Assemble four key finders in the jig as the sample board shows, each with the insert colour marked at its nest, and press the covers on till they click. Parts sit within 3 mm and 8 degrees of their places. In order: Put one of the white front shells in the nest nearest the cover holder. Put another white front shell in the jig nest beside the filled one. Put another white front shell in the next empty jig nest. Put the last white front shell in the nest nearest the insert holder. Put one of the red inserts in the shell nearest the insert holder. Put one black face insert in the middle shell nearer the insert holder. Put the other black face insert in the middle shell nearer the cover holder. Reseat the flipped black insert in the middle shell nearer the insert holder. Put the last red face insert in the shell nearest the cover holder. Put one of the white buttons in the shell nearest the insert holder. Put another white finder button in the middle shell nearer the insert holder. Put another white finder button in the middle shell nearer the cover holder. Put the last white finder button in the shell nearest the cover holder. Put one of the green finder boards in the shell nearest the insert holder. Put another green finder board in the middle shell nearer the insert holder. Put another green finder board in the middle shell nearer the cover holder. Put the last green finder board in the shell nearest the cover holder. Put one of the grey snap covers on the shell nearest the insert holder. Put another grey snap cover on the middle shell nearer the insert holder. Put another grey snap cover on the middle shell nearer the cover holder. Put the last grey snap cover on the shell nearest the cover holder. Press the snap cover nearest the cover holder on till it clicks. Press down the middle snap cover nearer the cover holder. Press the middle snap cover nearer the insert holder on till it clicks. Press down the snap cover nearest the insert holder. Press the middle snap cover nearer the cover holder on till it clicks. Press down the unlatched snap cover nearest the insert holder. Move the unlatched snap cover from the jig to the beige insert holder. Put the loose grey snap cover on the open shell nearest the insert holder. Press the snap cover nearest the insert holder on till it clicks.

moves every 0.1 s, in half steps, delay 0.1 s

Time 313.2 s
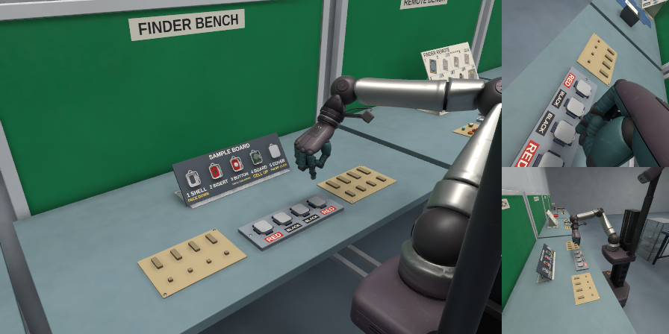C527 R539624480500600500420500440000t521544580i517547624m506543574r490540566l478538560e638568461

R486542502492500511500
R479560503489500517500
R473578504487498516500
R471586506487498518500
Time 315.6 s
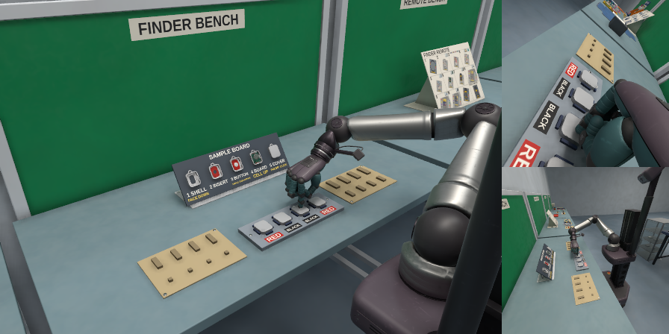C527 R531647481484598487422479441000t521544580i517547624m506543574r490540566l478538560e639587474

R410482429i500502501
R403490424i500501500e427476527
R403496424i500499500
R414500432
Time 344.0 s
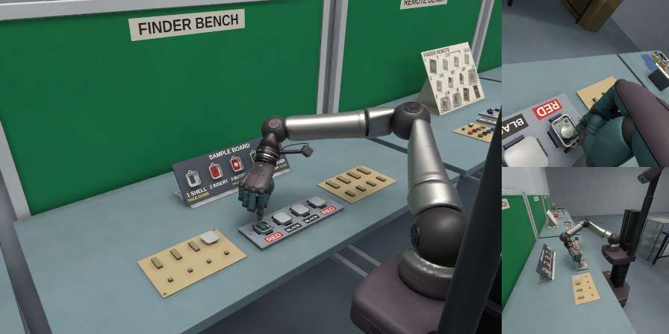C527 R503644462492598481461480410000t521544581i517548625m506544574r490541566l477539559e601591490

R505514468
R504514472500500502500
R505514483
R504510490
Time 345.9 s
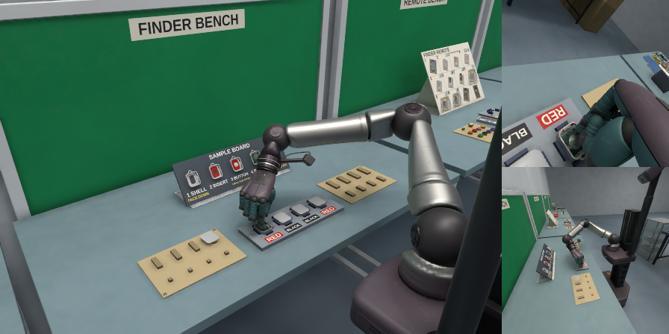C527 R503648457491598481461479410000t521544581i517548625m506544574r490541566l477539559e602592490

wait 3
R502500500500500498500
R504502501
R504504501
R502504498
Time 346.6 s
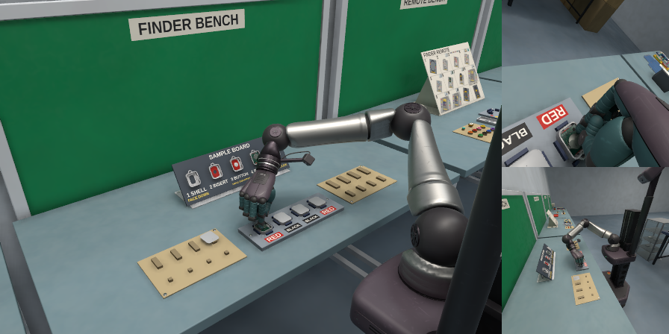C527 R503648458492598481461479410000t521544581i517548625m506544574r490541566l477539559e602591490

hold
hold
hold
hold
hold
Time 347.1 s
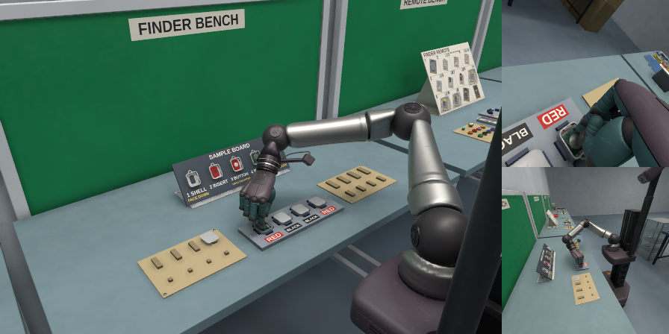C527 R503648457492598481461479410000t521544581i517548625m506544574r490541566l477539559e602591490

R502500498
R502494500
R504494503491504505500
R503492507482510509500
R503494509476518512500
R502496510473522514500
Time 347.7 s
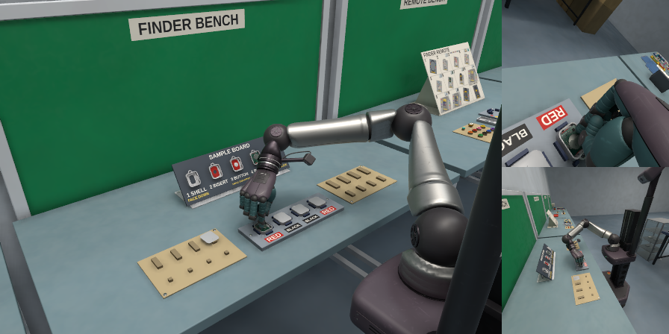C527 R503647458490597478460476412000t521544581i517548625m506544574r490541566l477539559e603593490

R503500509471522516500
R503502507473520516500
R501502504480514511500
R500502502
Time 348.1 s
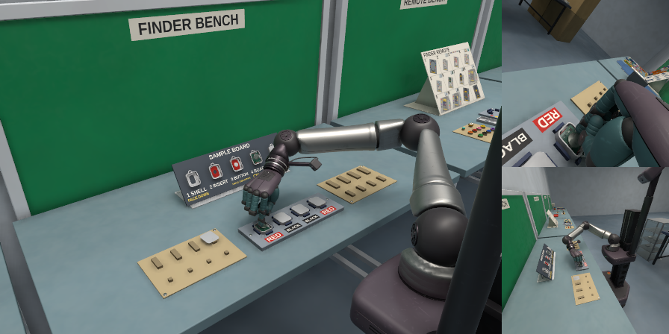C527 R503647459480592465453460421000t521544581i517548625m506544574r490541566l477539559e611601492

hold
hold
hold
hold
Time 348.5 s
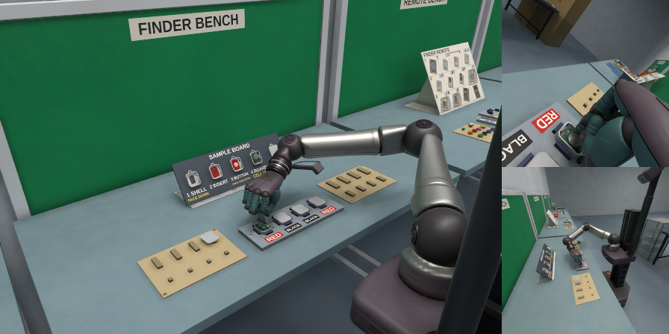C527 R503647459476589462451455425000t521544581i517548625m506544574r490541566l477539559e613604492

R502502498500502502500
R502504498
hold
R500504500
R500504500
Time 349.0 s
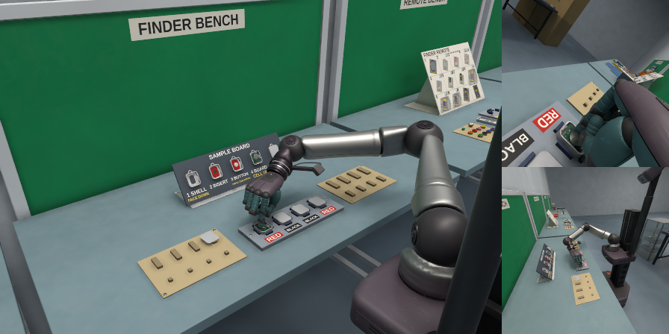C527 R503648459475589462451454426000t521544581i517548625m506544574r490541566l477539559e613605492

hold
hold
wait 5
R500500498i500499500
hold
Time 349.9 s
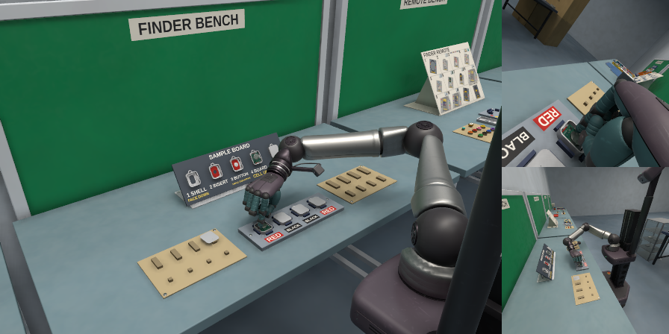C527 R503648459475589462451454426000t521544581i517548625m506544574r490541566l477539559e613605492

hold
R500498498
R500492498502502498500
R499478496513506492500
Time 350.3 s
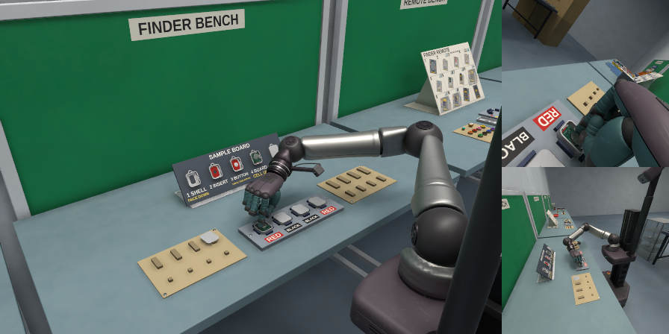C527 R503648459475589462451454426000t521544581i517547624m506544574r490541566l477539559e613605492

R496462497525510484500
R488456502534512477500
R479458507534514475500
R481472507527510480500
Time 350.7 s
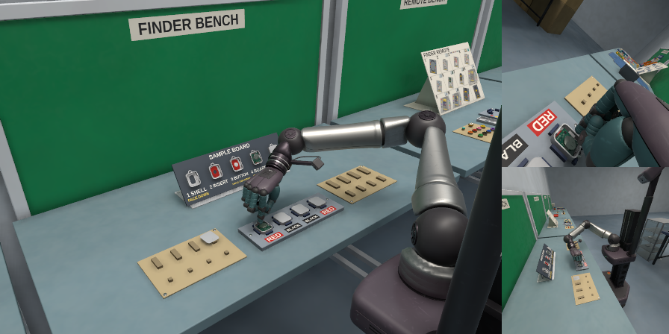C527 R502644460480594472445465424000t521544581i517547624m506544574r490541566l477539559e612595489

hold
R495492503
hold
hold
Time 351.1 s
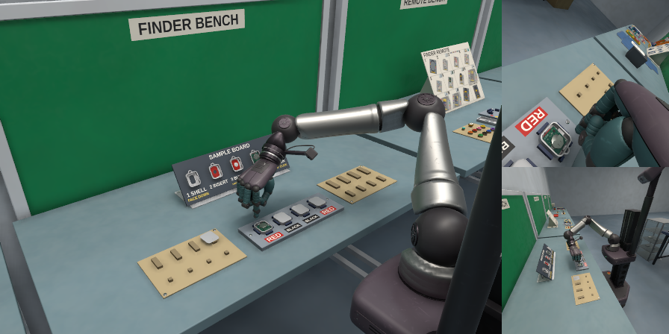C527 R500641461487598484440479423000t521544581i517547624m506544574r490541566l477539559e607584486

hold
Ri500502501
Rt499500508i498510503
Rt497492529i497528505
Rt495468542i497545502l501500500
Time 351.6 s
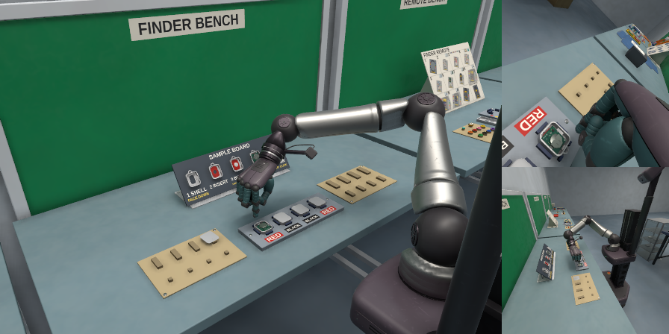C527 R500641461487598484440480423000t521544582i517550625m506544574r490541566l477539559e607583486

Rt495449533i500547497
Rt497454515i501533495
Rt499471501
hold
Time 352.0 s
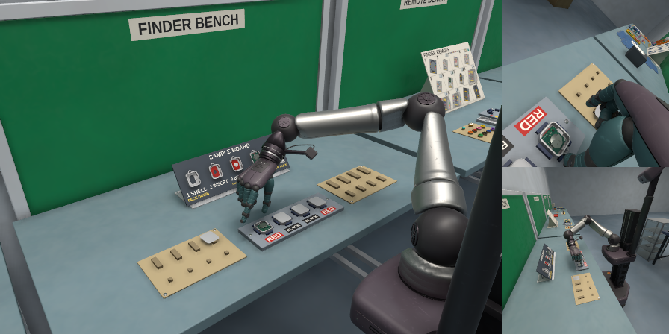C527 R500641461487598484440479423058t516499625i515601625m506544574r490541566l478539559e607583486

Rt500496499
Rt500508501i500494501l501501500
R498500498500504500500t499515501i499489501
R493500495502506498500i500487501
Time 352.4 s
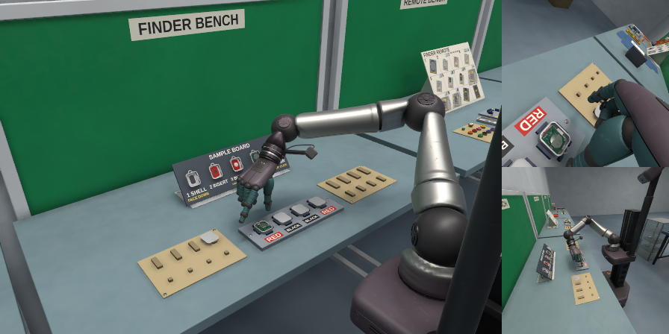C527 R500641461487598484440479423066t515492624i515601625m506544574r490541566l478539559e607583486

R485502492505508497500i500487493
R476502488507510495500i500487487
R466504487507510493500i501488483
R458506483507512493500t501505493i500497492
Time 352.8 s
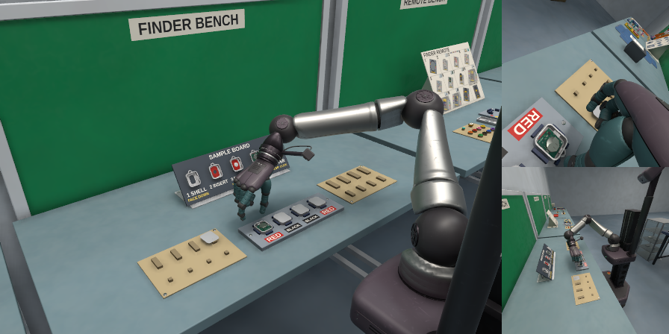C527 R497641460489598486436482425044t515504625i515582616m506544574r490541566l479539559e606581485

R449508480507512493500t501511486i500497495
R443510479507512495500t501511483i500498498
R435512476507512495500t500507491i500498499
R433514475507512495500t499504503i501492498m500500498r500500498l500500499
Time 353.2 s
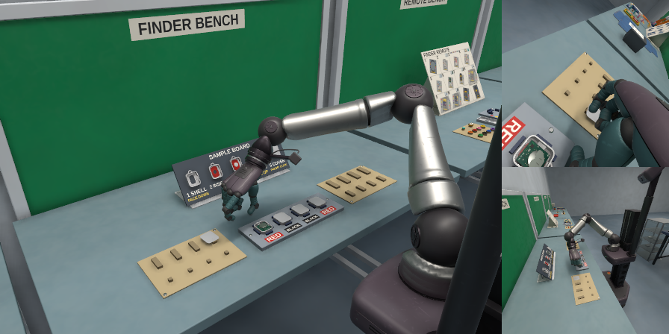C527 R489643458492599491431487429030t516515610i516577608m506544574r490541566l479539559e598577484

R433516475507512495500t500501498i500499500m501500500r500499500l500499500
R435518476507512495500t500504497i501496498m500500499r500500499l500500499
R443520479507512495500t500499494i499504500m500500501r500500501l500500501
R449520480507510493500
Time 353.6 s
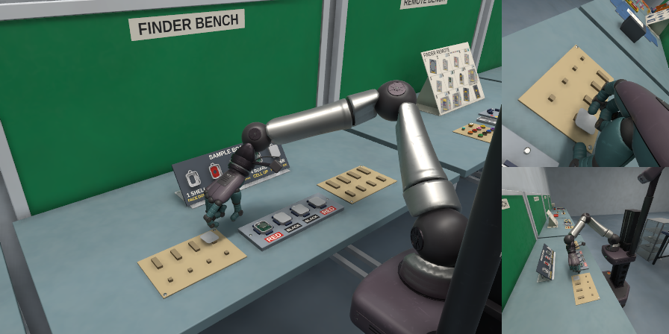C527 R479646454495600494426492433024t516519608i517574607m506544574r490540565l478539559e587574482

R460520484507512493500t500498499
R470520487507512495500
R479516493507510495500
R489514494505508497500
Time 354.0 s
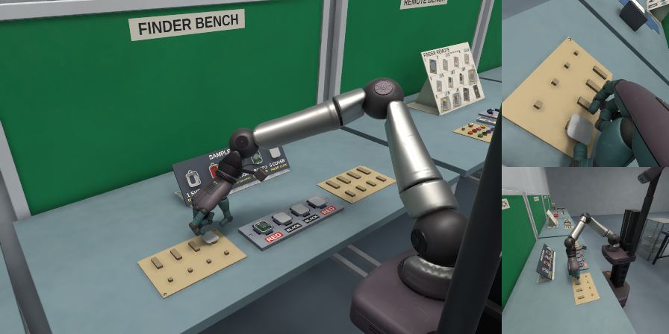C527 R472649452498600498422497438028t516517607i516577607m506544574r490540566l478539560e577572478

hold
R500504498502504498500
hold
hold
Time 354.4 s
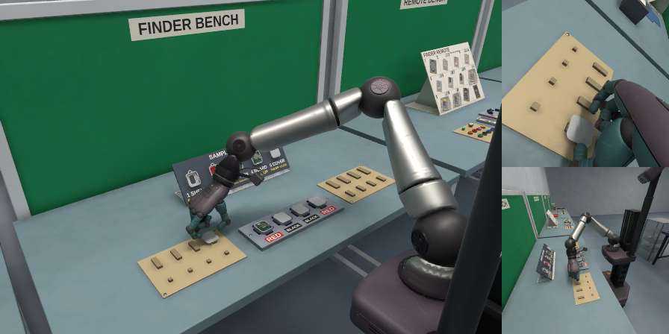C527 R471651452500600500420500440028t516517607i516577607m506544574r490540566l478539560e575571477

hold
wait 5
R500502500500492502500t500501500i500499500
R496508499500484502500t500504500i500497500m500500498r500500498l501500498
R496514501500480500500t500502500i500499500m500499500r500499500l501500500e486540524
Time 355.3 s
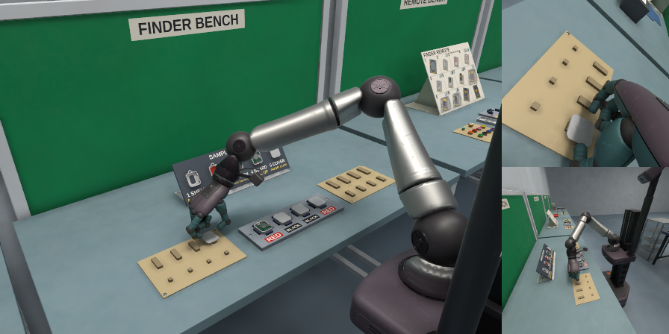C527 R471651452500600500420500440028t516517607i516577607m506544574r490540566l478539560e575570477

R496518501498484500500t500503500i500497500m500500499r500500499l501500499e484538522
R500518500t501500500i500500501m500500501r500500501l500500501e490528515
R500514498t500501500i500498500m500501500r500501500l500501500e493516507
R502508498500498500500t500499500i500500501m500500501r500500501l500500501e495508503
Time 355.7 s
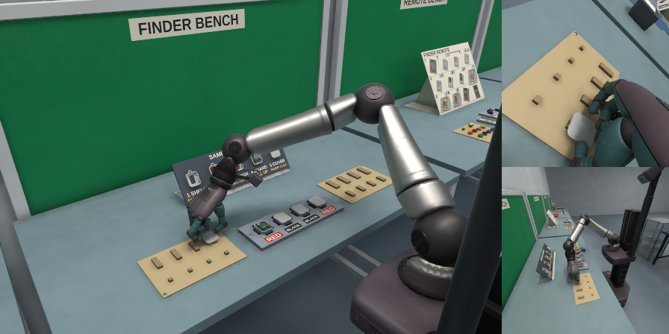C527 R470654452500600500426500433023t516520607i516574608m506543573r490540565l479539559e573576480

Ri500500499
hold
Rt501504500i501495500
hold
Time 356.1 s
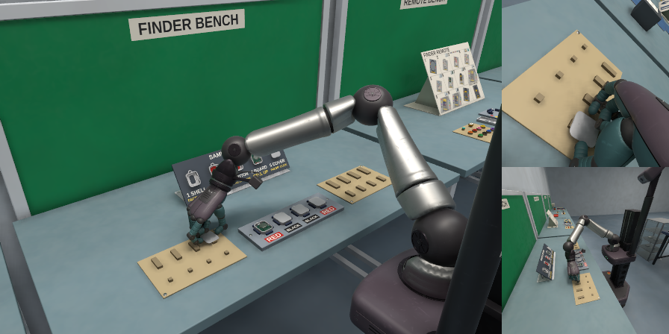C527 R470655452500600500426500432024t516520607i516574607m506543574r490540566l479539560e572576480

hold
Ri500498500
Rt500501499i500498499m500500499r500500499l500500499
Rt500502499i500496498m500500497r500500497l501500497
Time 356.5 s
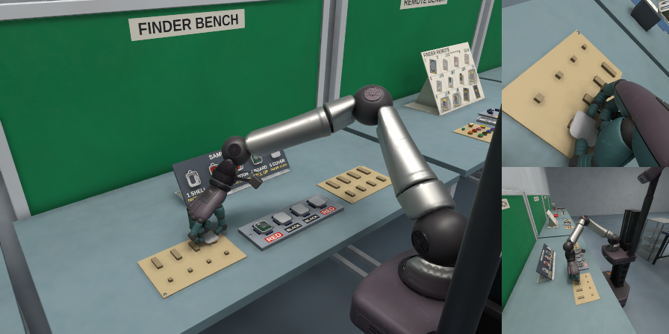C527 R470655452500600500426500432019t517523607i517570608m506543574r490540566l479539560e572576480

R502496500
R504484501t500503499i500496499m500500497r500500497
R510470502500502500500t500504500m500500497r500500497l500500497
R539456508500504500500t500504499m500500497
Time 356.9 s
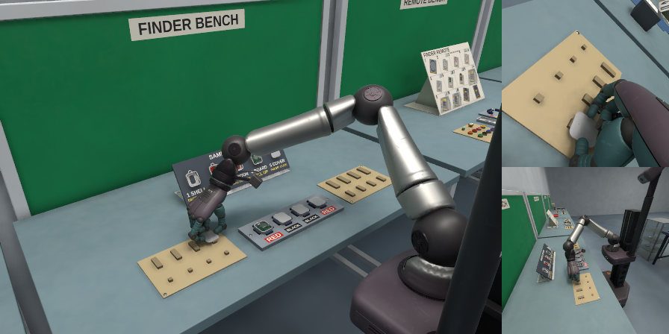C527 R470654452500600500426500432017t517524606i517568607m506543571r490540563l479539557e572576480

R574450516500508500500i501496499m500500497r500500497
R611458526500510500500i501495499m500500497r500500497l501501498
R633470529500510500500
R639486530500510500500m500500497r500501498l500501499
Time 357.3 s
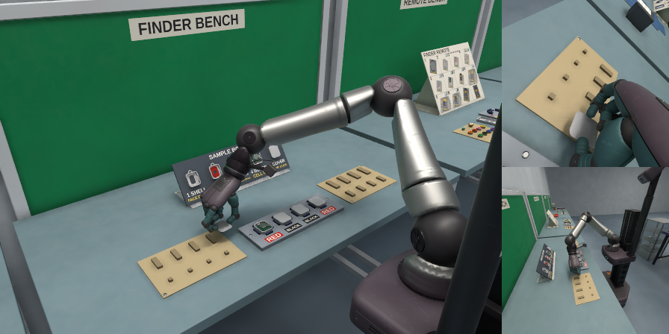C527 R481647455500600500424500435017t517524607i517568608m506544567r490540559l479540554e582570478

R633498529500510500500
R606508523500510500500
R576514516m500501499r500501499l500501499
R543512509
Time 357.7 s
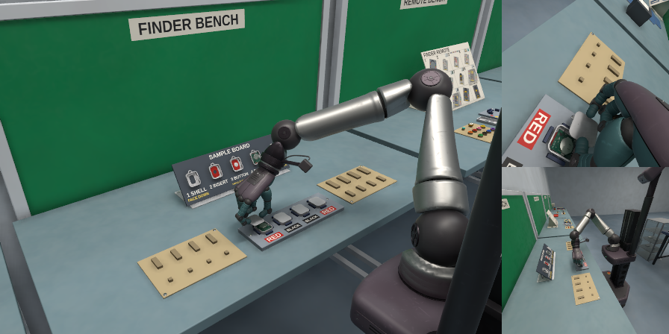C527 R501647459499600500420499440017t517524607i517568608m506544565r490541558l479540553e603566475

R522508503500502498500
hold
hold
hold
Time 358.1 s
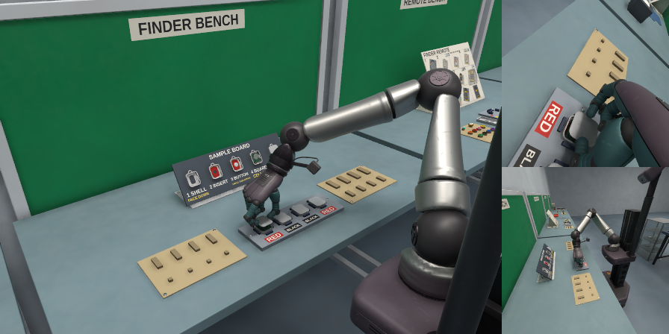C527 R505648460500600500419500441017t517524607i517568608m506544564r490541558l478541552e608566474

R500510500500502500500
R502518500500504500500
R502524500
R502520500t501504498r499501500
R500514498t500502499i500498499m500500503r499500501l501500501
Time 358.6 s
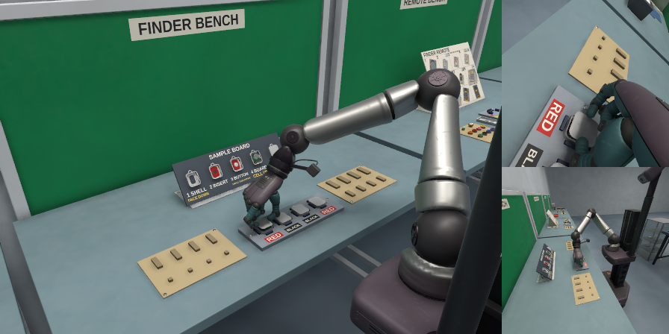C527 R505650460500600500419500442017t517524607i517568608m506544564r490541558l478541552e607566474

Rt500497500i500503499m500500506r500500502l500500503
Rt499494501i499506500m500501507r500500505l501497505
Rt500494501i499507500m500500506r500499504l501498506
Rt500495500m500499505l500499504
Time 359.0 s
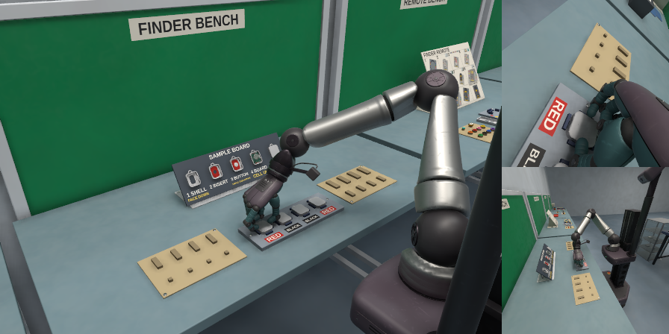C527 R505652460500600500418500442020t517522606i517571607m506544569r490541560l478540555e607566475

Rr500500502l500500502
Rt500499499r500500502l500500501
Rt500501500r500500502
Rr500500502
hold
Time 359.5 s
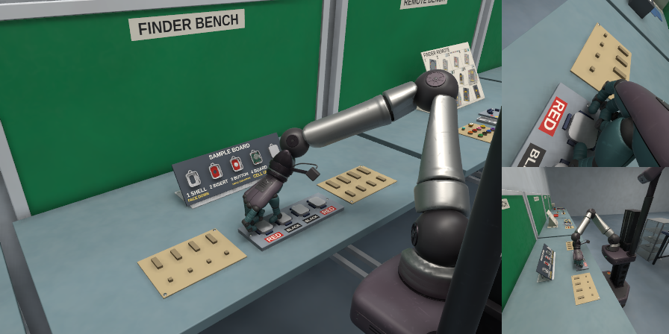C527 R505652460500600500418500442026t517518607i516575607m506543574r490541565l478539559e607567475

Rr500499501
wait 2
R502486500498500502500e510506504
R502472500497500506500e520508503
R504450503490498513500
R507436505484498522500
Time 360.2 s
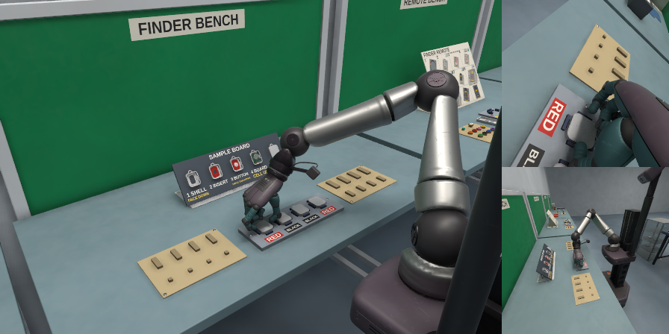C527 R505651460499600499418499442026t517519607i516575607m506543574r490540566l479539559e608567475

R509438509482496525500
R508448513482496525500
R504468511487496518500
hold
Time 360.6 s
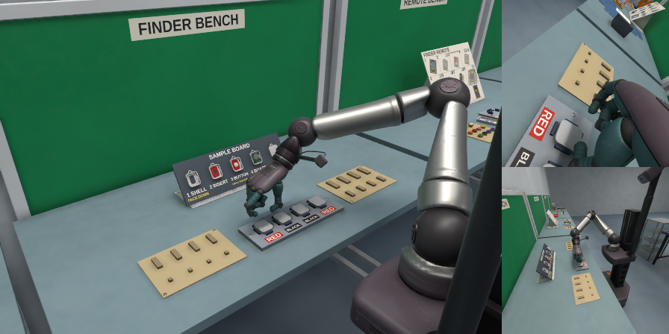C527 R505642461487599491420485442026t517519607i516575607m506543574r490540566l479539559e617573477

R502494500
hold
hold
hold
